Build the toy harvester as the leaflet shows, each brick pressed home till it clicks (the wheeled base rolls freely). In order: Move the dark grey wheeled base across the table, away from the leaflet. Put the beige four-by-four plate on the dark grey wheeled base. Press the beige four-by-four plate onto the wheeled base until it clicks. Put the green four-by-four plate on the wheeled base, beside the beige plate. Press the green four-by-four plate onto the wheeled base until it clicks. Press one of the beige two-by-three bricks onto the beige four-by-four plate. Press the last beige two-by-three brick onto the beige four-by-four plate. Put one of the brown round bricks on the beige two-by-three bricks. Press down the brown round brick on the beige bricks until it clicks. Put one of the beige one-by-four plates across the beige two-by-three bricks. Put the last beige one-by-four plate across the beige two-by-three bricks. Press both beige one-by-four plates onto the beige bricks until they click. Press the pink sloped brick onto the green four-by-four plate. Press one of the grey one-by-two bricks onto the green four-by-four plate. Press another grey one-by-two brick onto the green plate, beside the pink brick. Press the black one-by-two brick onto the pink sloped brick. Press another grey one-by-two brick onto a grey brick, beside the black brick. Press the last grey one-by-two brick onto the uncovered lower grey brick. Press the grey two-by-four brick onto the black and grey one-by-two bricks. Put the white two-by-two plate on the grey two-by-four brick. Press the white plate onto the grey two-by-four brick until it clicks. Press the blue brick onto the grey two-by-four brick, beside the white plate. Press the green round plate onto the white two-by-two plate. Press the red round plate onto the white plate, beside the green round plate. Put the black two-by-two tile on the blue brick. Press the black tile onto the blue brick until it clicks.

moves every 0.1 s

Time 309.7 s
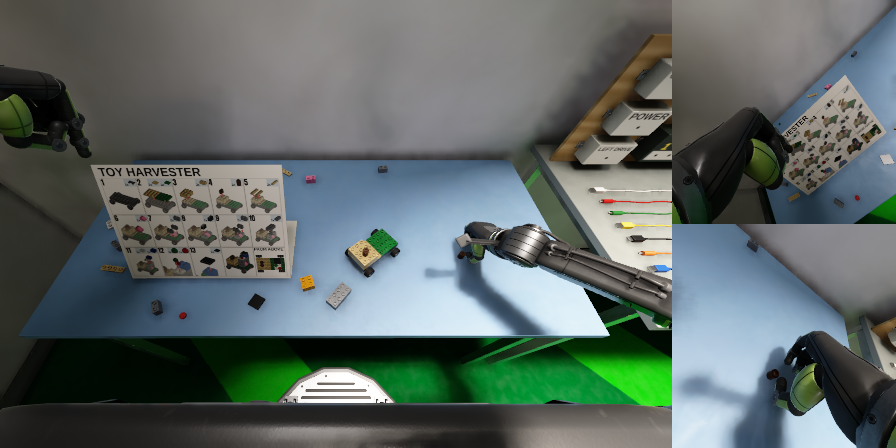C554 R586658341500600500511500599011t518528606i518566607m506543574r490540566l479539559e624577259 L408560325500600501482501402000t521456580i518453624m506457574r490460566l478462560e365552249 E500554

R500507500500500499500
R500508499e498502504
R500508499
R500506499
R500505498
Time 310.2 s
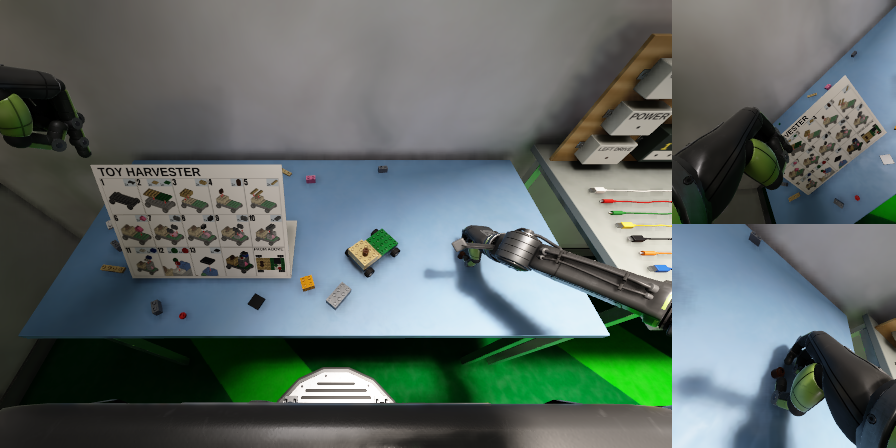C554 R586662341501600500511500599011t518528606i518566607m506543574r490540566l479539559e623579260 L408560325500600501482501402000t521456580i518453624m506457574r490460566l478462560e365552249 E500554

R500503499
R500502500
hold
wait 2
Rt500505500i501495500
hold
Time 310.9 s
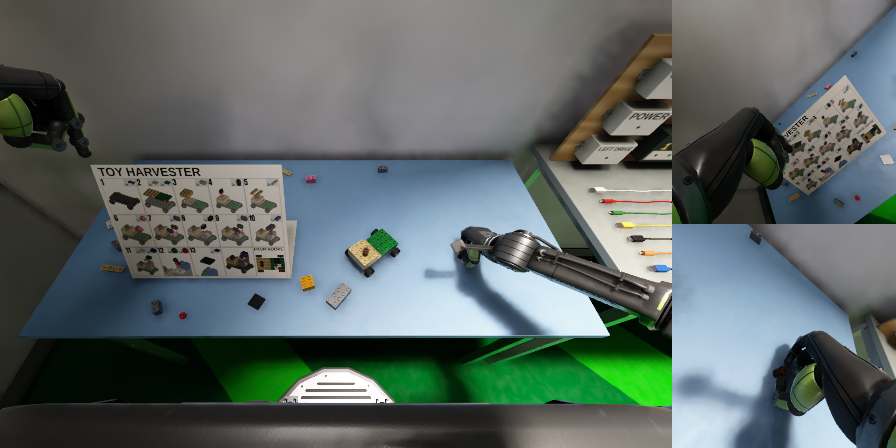C554 R586663341500600500511500599010t518529606i518565608m506543574r490540566l479539559e622580260 L408560325500600501482501402000t521456580i518453624m506457574r490460566l478462560e365552249 E500554

Ri500495500
Ri500495500
Ri500495500
Rt500498500i500499500
Rt500500499i500499499
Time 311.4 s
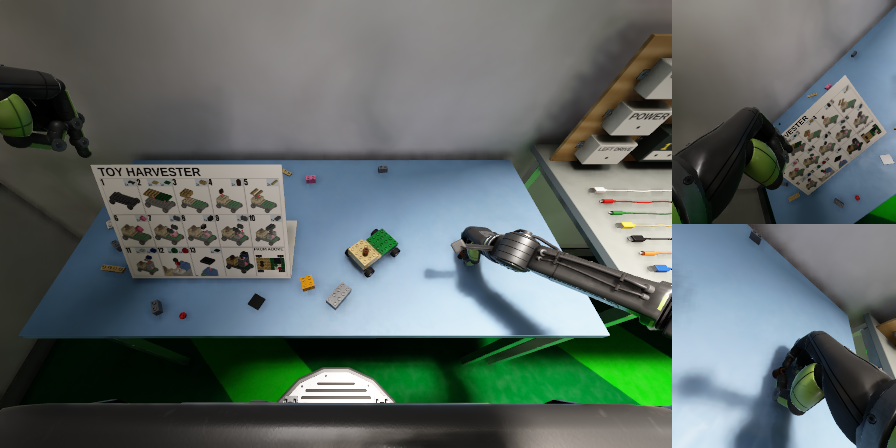C554 R586663341500600500511500599004t518532607i518559608m507543574r490540566l479539559e622579260 L408560325500600501482501402000t521456580i518453624m506457574r490460566l478462560e365552249 E500554

Rt500502498i500498498m500500497r500500497l500500498
Rt500504498i501496498
Rm500500497r500500497l500500497
Ri501496499m500500497r500500497
Rt500504498i501495498m500500497l500500498
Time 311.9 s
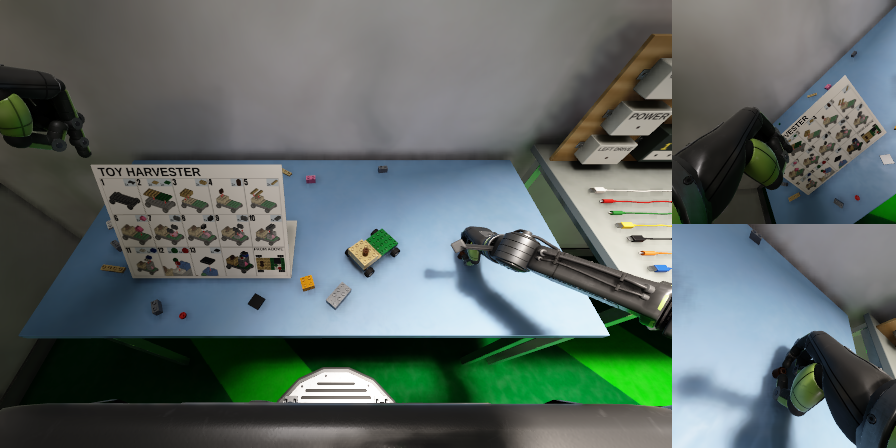C554 R586663341501600500511500599003t518533606i519559608m507543570r490540562l479539556e623579261 L408560325500600501482501402000t521456580i518453624m506457574r490460566l478462560e365552249 E500554

Rm500500497r500500497l501501498
R497495499i501494497m500500497r500500497l501501498
R493487499
R482480500500494500500m500500497r500501497l500500498
R466478499500483500500
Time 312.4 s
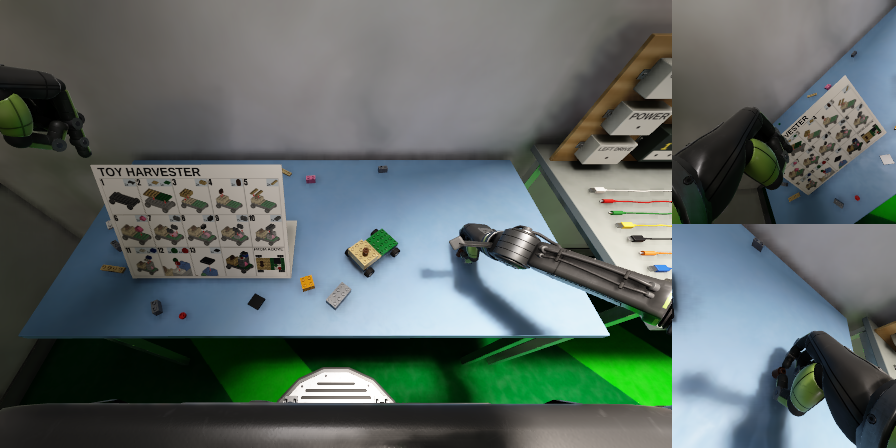C554 R582658341500600500508500600003t518533606i519559608m507543566r490540559l479540553e623578261 L408560325500600501482501402000t521456580i518453624m506457574r490460566l478462560e365552249 E500554

R456479499500475500500
R454481499500470501500m500501498r499501499l500501499
R456484499500467501500
R460486499500467501500
R462486500500467501500m500501499r500502499l500501499e493490522
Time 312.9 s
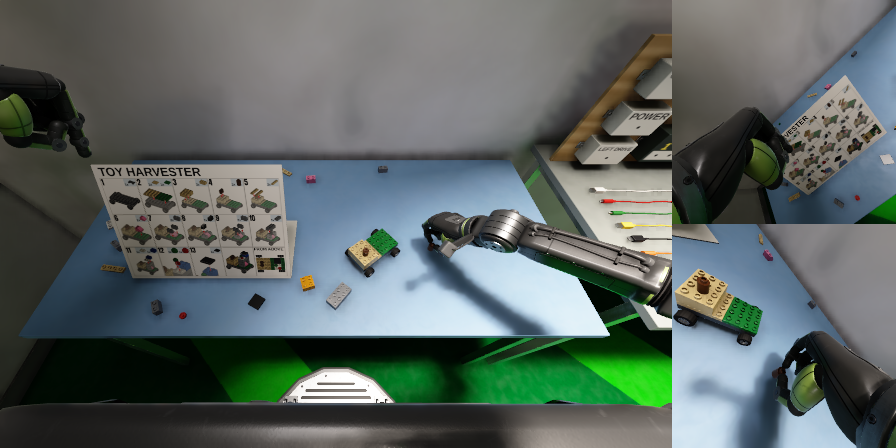C554 R559649341500600500455500589003t518533606i519559608m507544563r490542557l478541552e621576268 L408560325500600501482501402000t521456580i518453624m506457574r490460566l478462560e365552249 E500554

R463487500500467500500
R464487499500467500500
R464487499500467501500
R463487499500466501500
R462487499500466501500
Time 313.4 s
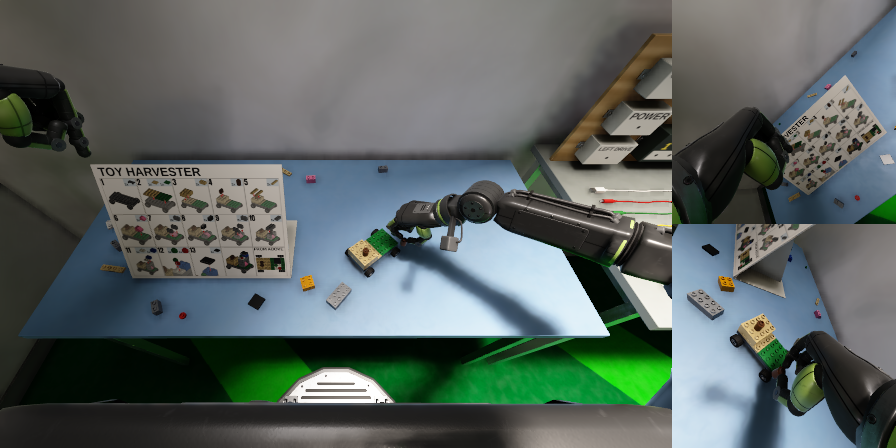C554 R539642341500600500411500546003t518533606i519559608m507545562r490543556l478542551e614573281 L408560325500600501482501402000t521456580i518453624m506457574r490460566l478462560e365552249 E500554

R460486499500467501500
R456487499500467500500
R455493499500470500500
R459501499500476501500
R471510498500484501500e470507518
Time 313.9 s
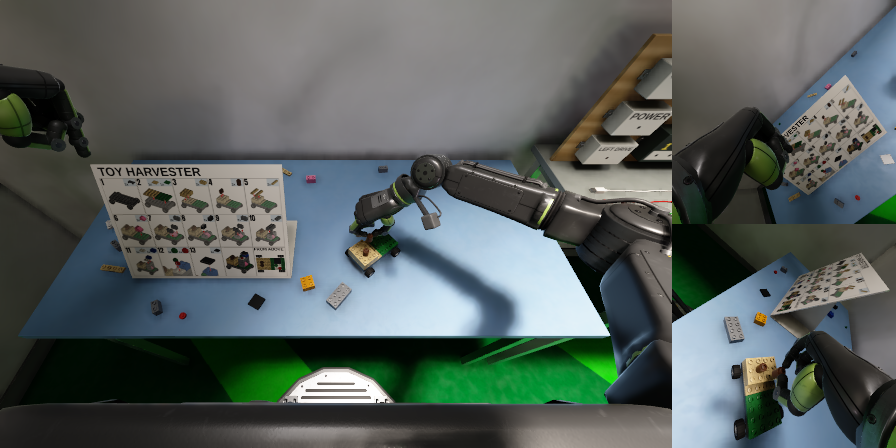C554 R516639341500600500400500492003t518533606i519559608m507545562r490543556l478542551e596577297 L408560325500600501482501402000t521456580i518453624m506457574r490460566l478462560e366552248 E500554

R487515498500492500500e482507508
R499512499e493506501
R502506499
hold
hold
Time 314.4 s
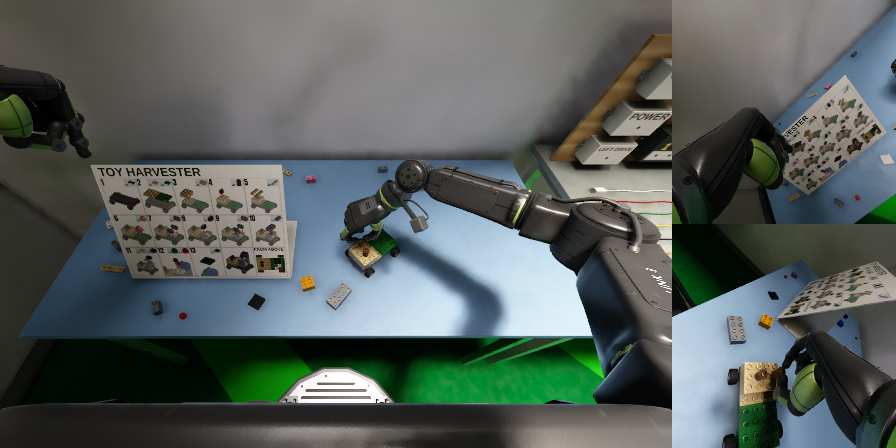C554 R513644341500600500401500485003t518533606i519559608m507545562r490543556l478542551e591579299 L408560324500600501482501402000t521456580i518453624m506457574r490460566l478462560e365552248 E500554

hold
hold
hold
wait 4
R502499499
hold
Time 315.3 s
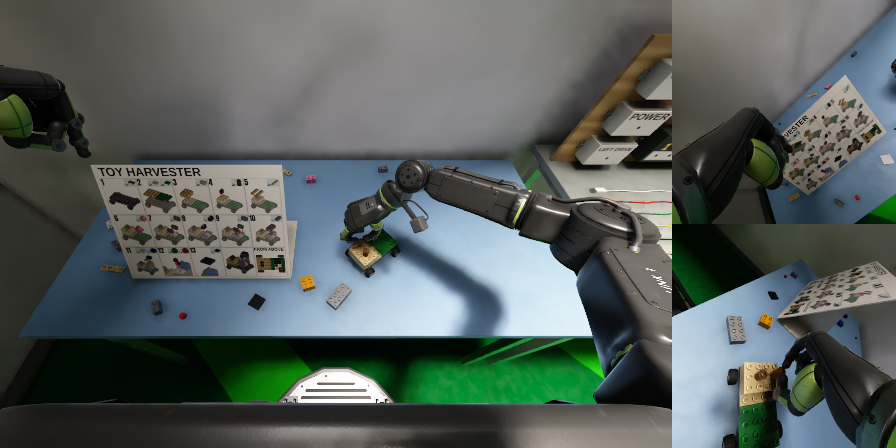C554 R513644341500600500401500485003t518533606i519559608m507545562r490543556l478542551e591579299 L408560325500600501482501402000t521456580i518453624m506457574r490460566l478462560e366552248 E500554

hold
hold
R501502497501500500500
R501505495
R502504496501500500500
hold
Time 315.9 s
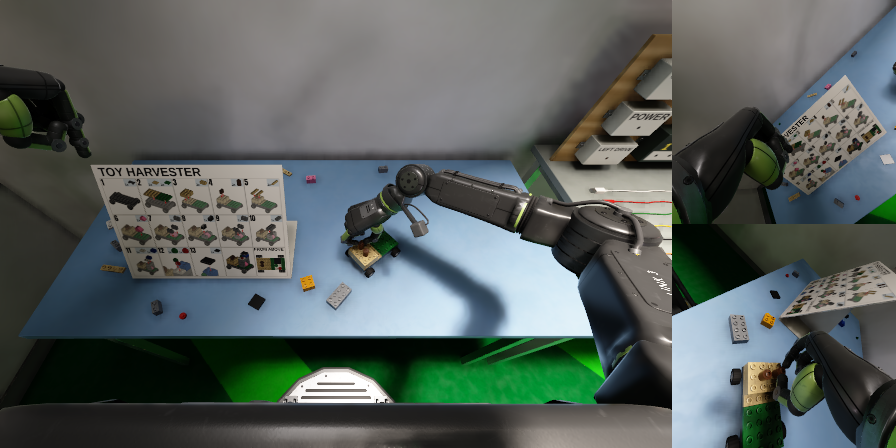C554 R513646340500600501401500485003t518533606i519559608m507545562r490543556l478542551e592580298 L408560325500600501482501402000t521456580i518453624m506457574r490460566l478462560e366552248 E500554

hold
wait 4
R501500498
R502501497500499502500
R503501497
R502501499
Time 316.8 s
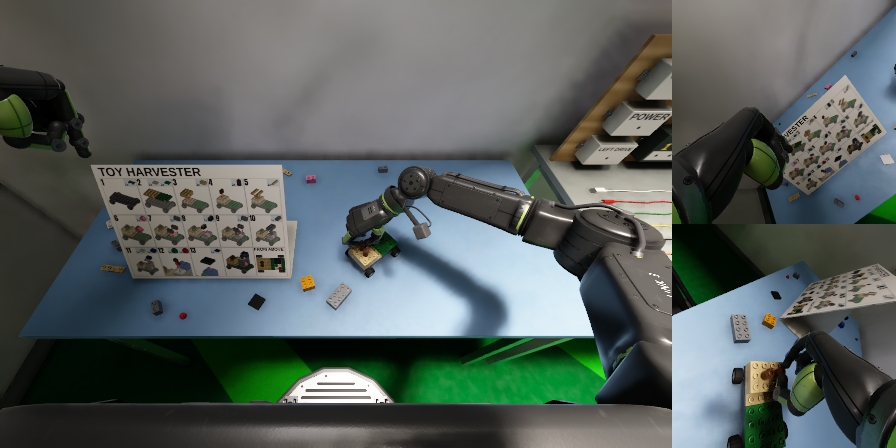C554 R514646339498600501401499484003t518533606i519559608m507545562r490543556l478542551e592581297 L408560325500600501482501402000t521456580i518453624m506457574r490460566l478462560e366552248 E500554

R501501499
R501501499
R501501499
hold
R500501499
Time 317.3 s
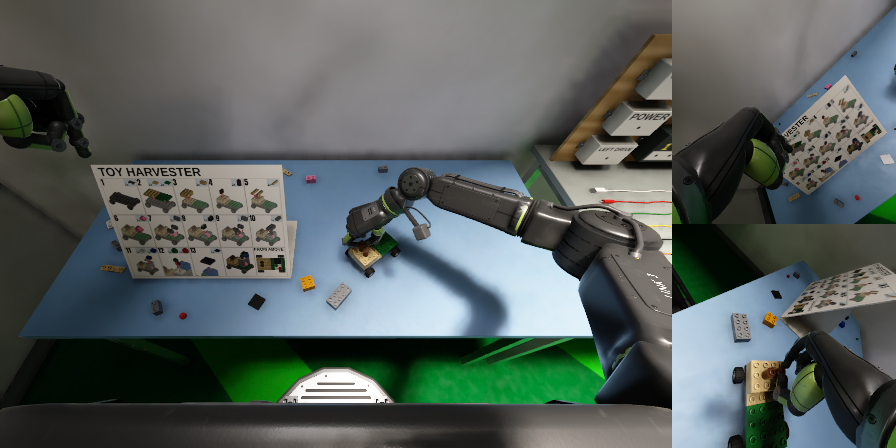C554 R514647339498600501401499484003t518533606i519559608m507545562r490543556l478542551e592581297 L408560325500600501482501402000t521456580i518453624m506457574r490460566l478462560e366552248 E500554

hold
R501500498
hold
R501500499t501504497i501495498
hold
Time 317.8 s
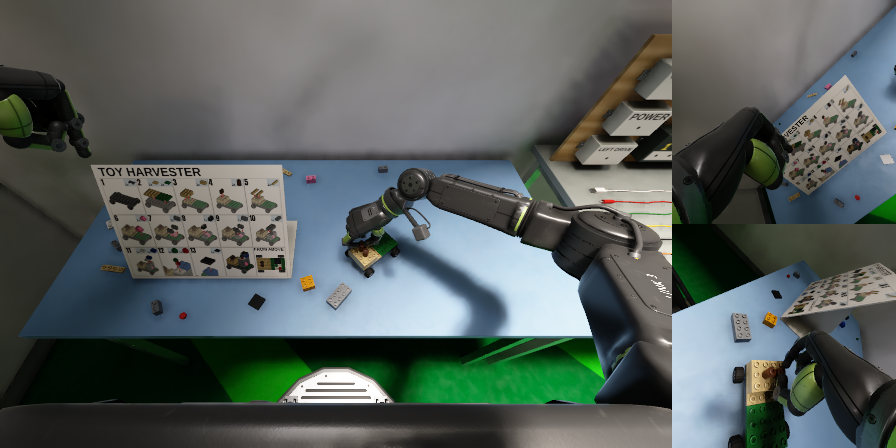C554 R514647339498600501401499484003t518533606i519559608m507545562r490543556l478542551e592581297 L408560325500600501482501402000t521456580i518453624m506457574r490460566l478462560e366552248 E500554

hold
hold
hold
R501501499t501506497i501493496
R501502499i501492496
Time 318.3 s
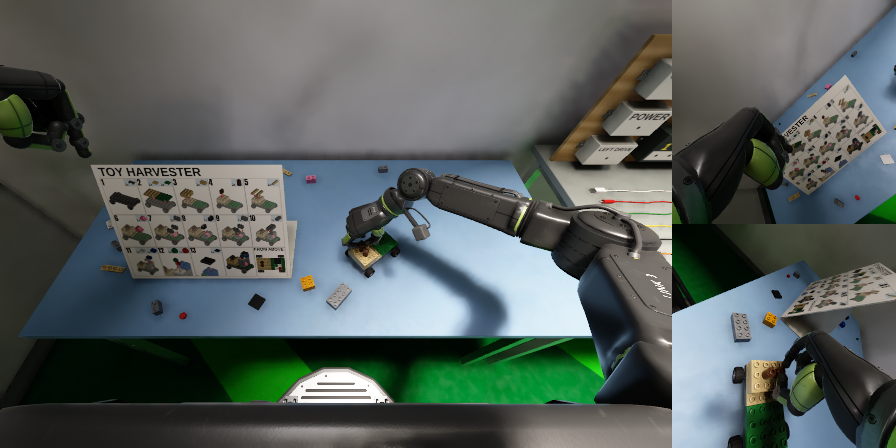C554 R514647339498600501401499484003t519534606i519559608m507545562r490543556l478542551e592581297 L408560325500600501482501402000t521456580i518453624m506457574r490460566l478462560e366552248 E500554

R501503499
R501503499t500506497
R501503499
hold
R501503499
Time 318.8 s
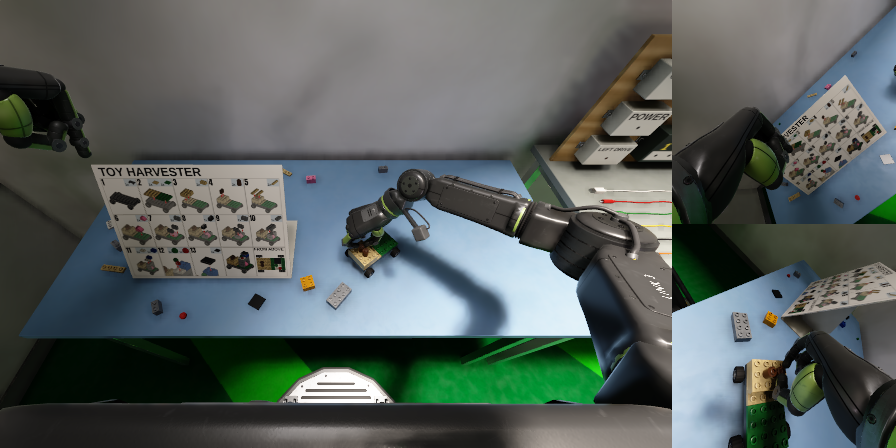C554 R514648340498600501401498484003t519534606i519559608m507545562r490543556l478542551e592582297 L408560325500600501482501402000t521456580i518453624m506457574r490460566l478462560e366552249 E500554

R501504499
hold
hold
R501504499
hold
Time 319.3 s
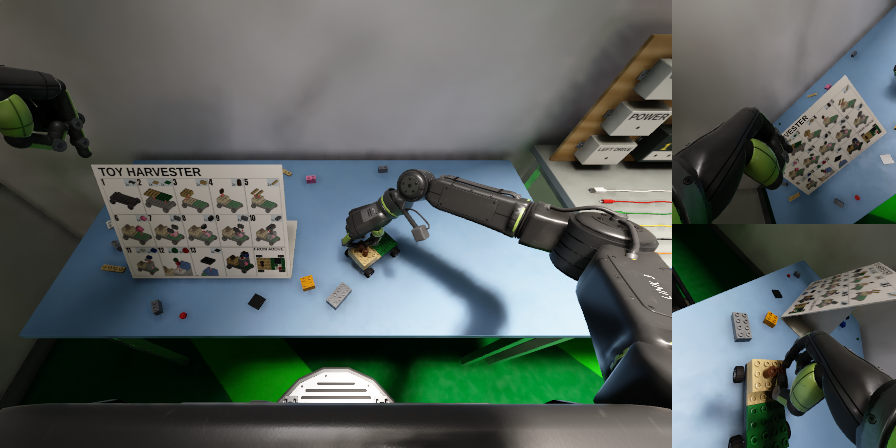C554 R514648340498600501401498484003t519533606i519559607m507545562r490543556l478542551e592582297 L408560325500600501482501402000t521456580i518453624m506457574r490460566l478462560e366552249 E500554

hold
hold
Lt500500502i499496501
Lt499502518i497482504
Lt497519539i497462504
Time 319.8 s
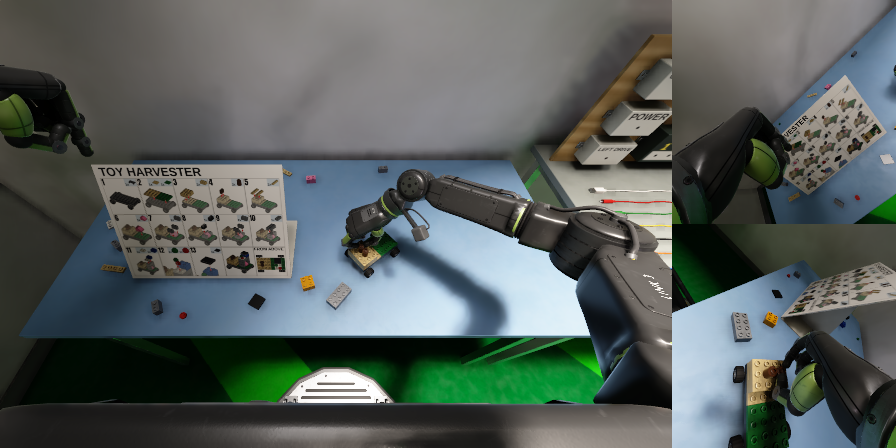C554 R514648340498600501401498484003t519533606i519559607m507545562r490543556l478542551e592582297 L408560325500600501482501402000t520456590i516444627m506457574r490460566l478462560e366552249 E500554

Lt495542541i498453501
Lt496552525i500458495l501499500
hold
Lt499519499
Lt499508498
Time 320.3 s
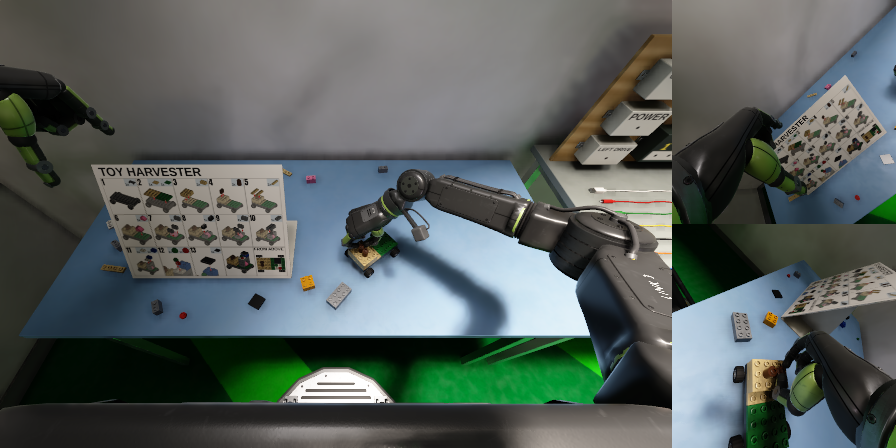C554 R514648340498600501401498484003t519533606i519559607m507545562r490543556l478542551e592582297 L408560325500600501482501402067t515510624i515399625m506457574r490460566l479461560e366552249 E500554

hold
hold
Lt500501500
hold
hold
hold
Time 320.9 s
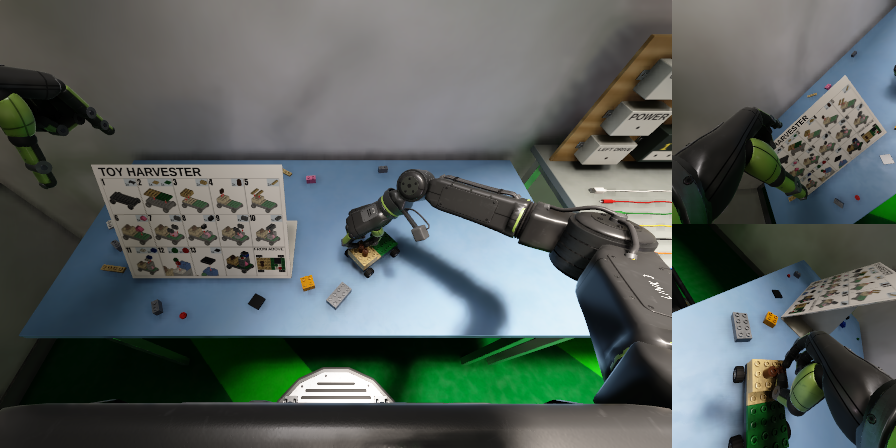C554 R514648340498600501401498484003t519533606i519559607m507545562r490543556l478542551e592582297 L408560325500600501482501402070t515513623i515399625m506457574r490460566l479461560e366552249 E500554

R502501499t500504498i501495498 L493507500t500492501i500508500
R502498499t500501500i500499500 L484516501t500488501i500511500
R501497499t500498500i500501500 L475526501t500487501
Rt500496500i500504500 L468533501t500489498i500511490
R501496499t500494501i499506500 L464536501501499500500t500489491i500513482
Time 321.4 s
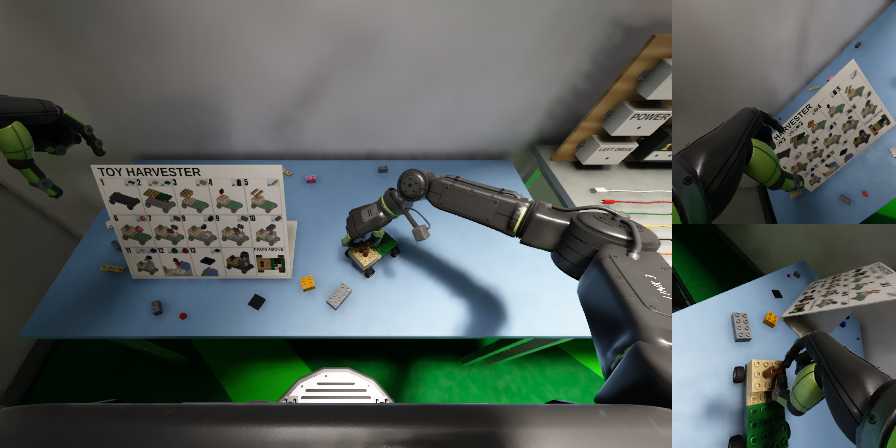C554 R514648339498600501401499484006t519532606i519560607m507545562r490543556l478542551e592582297 L398571326500600500482500402049t515498624i515412624m506457574r490460566l479461560e365545235 E500554

R501495499t499497500i499506500m500499505r500500503l500500502 L463537502t501486483i501511484
R501486500m500499506r500497506l501498505 L462538503500499500500i501509491
R503476500500501500500t499500500m500500506r500498504l501497505 L462539504t501489490i502510498
R511463498500507500500m500500506r500498506l501498505 L462539503500499501500t500489497i501511500
R519454496500512500500m500500505r500499505l500500503 L463538502t501490499i501505500
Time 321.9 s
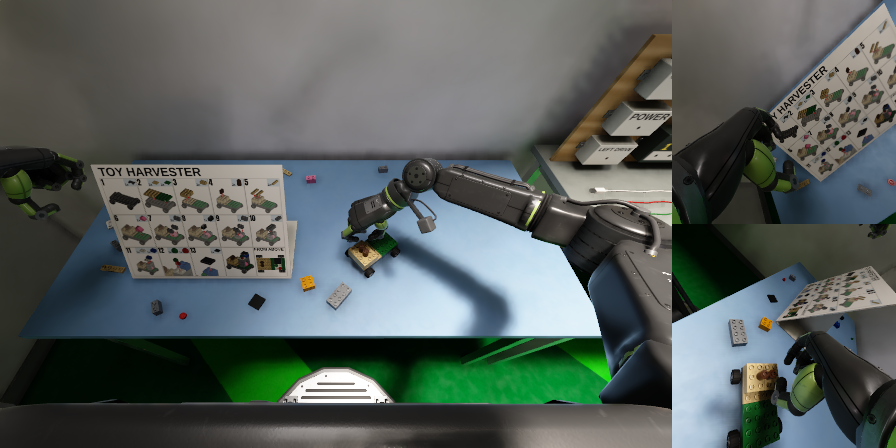C554 R516638339499600501401499488012t518528606i518566608m507544569r490541561l479539556e597577296 L377592328501600500483500401021t517480607i517431608m506457574r490460566l479461560e365541229 E500554

R528452494500517500500m500499505l500500502e535472483 L464537502t500497500
R534455492499520501500l500500502e536472478 L464537502501499501500t500501499i500502499m500500499r500500498l500500499
R538457492499522501500 L463538502t500502500i500502500m500499500r500500499
R539459492499523500500 L463538503500499500500t501497500
R540460492499525500500 L464539503m500500501r500500501
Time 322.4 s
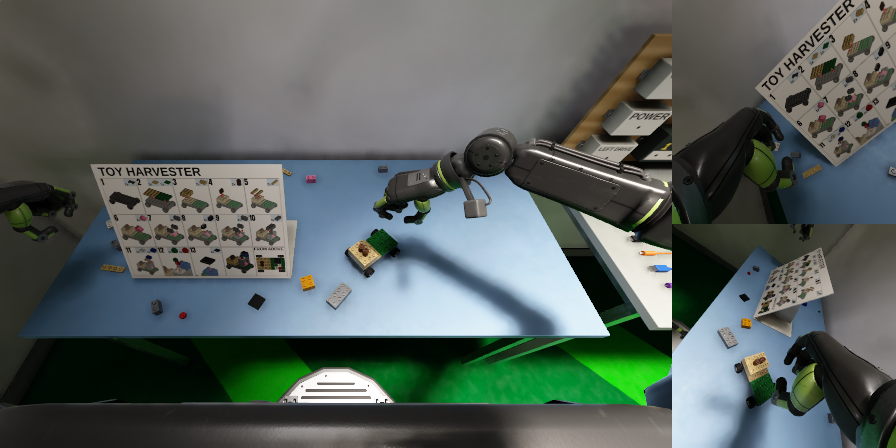C554 R533614336498600502403498526011t518528607i518566608m507543574r490540566l478539559e616563283 L356613330501600500484500401016t517476607i517434608m506456573r490460565l478461559e364547235 E500554

R540460492499527500500 L467542503500499501500t500499499i500502499
R540460492499527500500 L471544502t500497498i501504498m500500499r500500499
R541460492499528500500 L476546501t500500499i500502499m501500500r500499500
R541460492499528500500 L481549501t500496499i500503499m500500499r500500499l501500499
R540460492499527499500 L487550501500499501500t500500501i499498501m500500501r500500501l500500501
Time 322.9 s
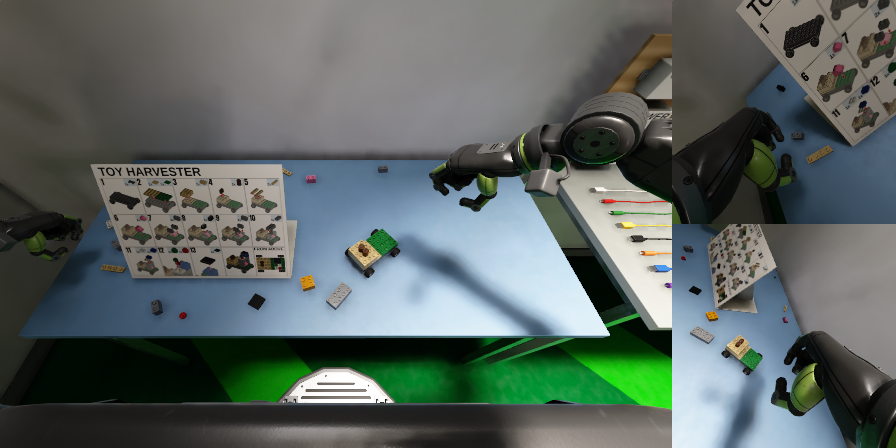C554 R555592332499600502429498570011t518528607i518566608m507543574r490540566l478539559e628553263 L341639332501600500485500401011t517472605i518436607m506457573r490460566l479461559e366562247 E500554

R540460492499526499500 L493547500
R540460492499525500500 L498542499l500500501
R540460492499523500500 L500531499
R540461492499521499500 L501520499
R538464492499518499500 L501509499500500501500
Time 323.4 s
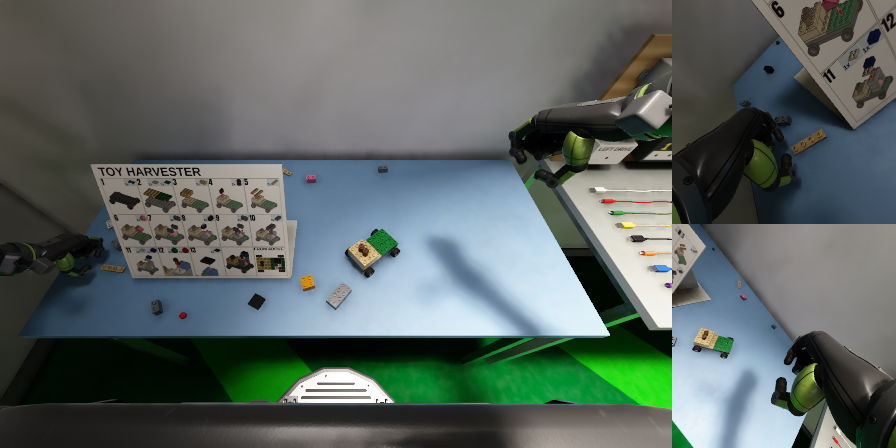C554 R576571328500600501467499594011t518528607i518566608m507543574r490540566l478539559e631548249 L339659332501600500486500401012t517472606i517434608m506457574r490460566l478461560e371576255 E500554

R533468493499514500500
R525475495499509500500
R517483496500505500500
R509491498500502499500
hold
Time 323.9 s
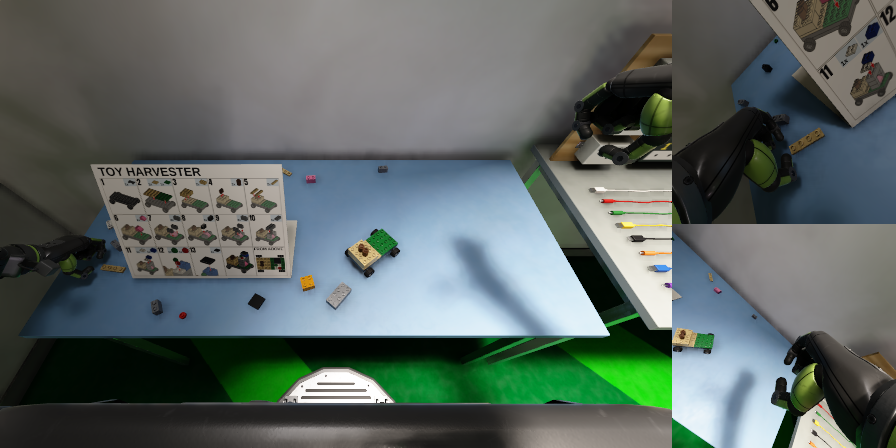C554 R588560325500600501482499598011t518528607i518566608m507543574r490540566l478539559e632547246 L339660332500600500486500401012t517472606i517434608m506457574r490460566l478461560e371577255 E500554

hold
R501499499500500500500
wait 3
R500500499
hold
L500498500
hold
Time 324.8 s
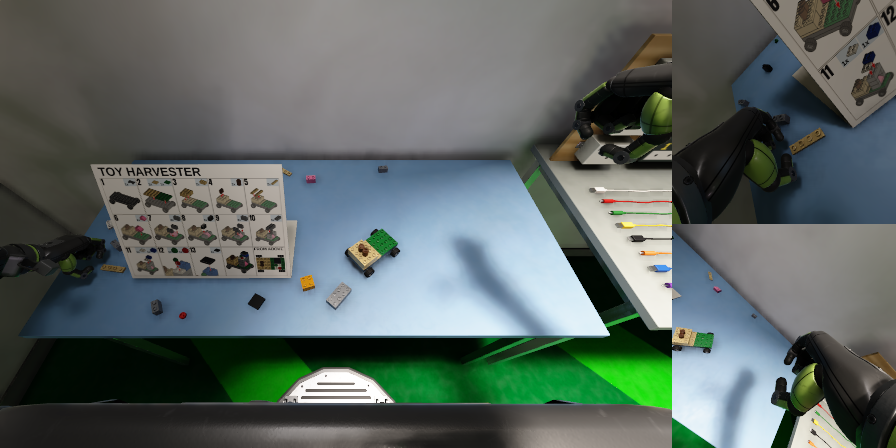C554 R588560326500600500482500598011t518528607i518566608m507543574r490540566l478539559e632547247 L339660332500600500486500401012t517472606i517434608m506457574r490460566l478461560e371577255 E500554

hold
hold
R501499498 L502500499
L504502500
L503506501500500501500
L502511500
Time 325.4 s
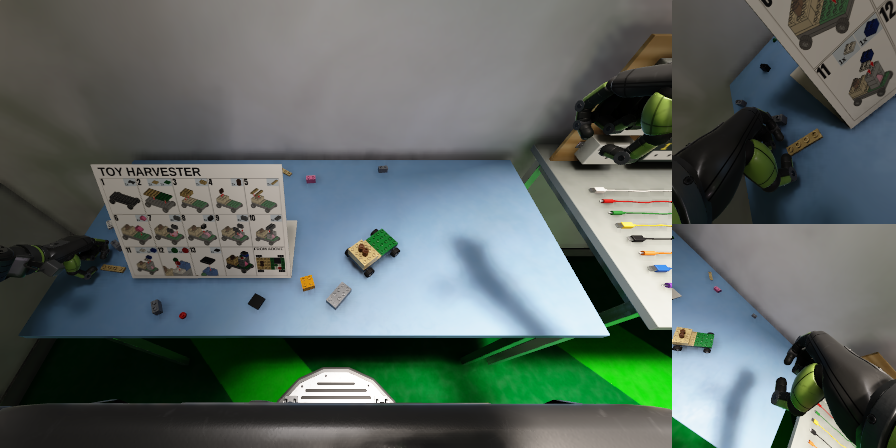C554 R588560325500600500482500598011t518528607i518566608m507543574r490540566l478539559e632547247 L340662333500600500486500401012t517472606i517434608m506457574r490460566l478461560e372578256 E500554

L500512499
L500510499
L500507500
L501504499
L501502499
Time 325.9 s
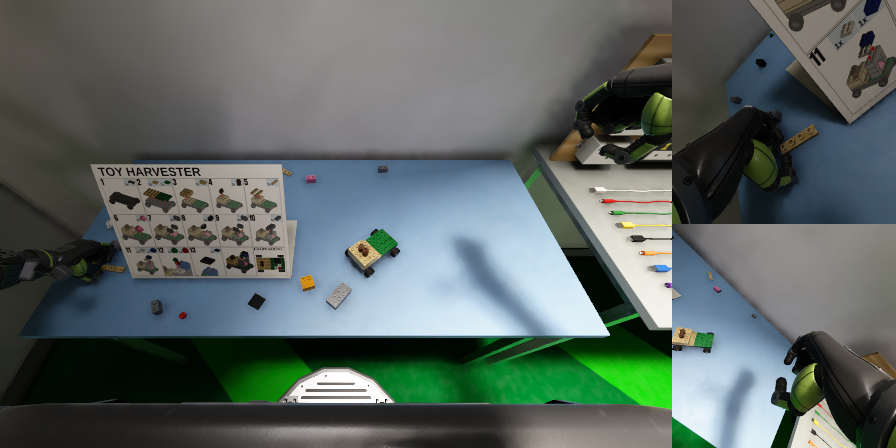C554 R588560325500600500482500598011t518528607i518566608m507543574r490540566l478539559e632547247 L340667333500600500486500401012t517472606i517435607m506457574r490460566l478461560e375582258 E500554

hold
hold
Li500499501
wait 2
L501498499t500495500i500504501
L501495499
Li500505500
